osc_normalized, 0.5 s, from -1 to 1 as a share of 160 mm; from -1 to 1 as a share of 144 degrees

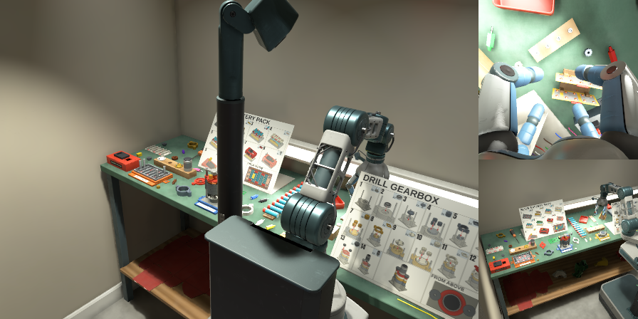R 621 86 99, 0 0 -100, 19 -98 0, 72, tips 0 -43 158, 47 0 158, 0 48 158, -48 0 158. Base. Camera -603 -274 791, 72 55 -41, 61 -79 1

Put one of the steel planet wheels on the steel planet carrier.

[0.057, 0.004, -0.003, 0.000, 0.000, 0.000, 0.66, 0.000, 0.113, 0.001, -0.118, 0.000, 0.001, 0.000, -0.122, 0.001, 0.121, 0.000, 0.001, 0.000, 0.000, 0.000]
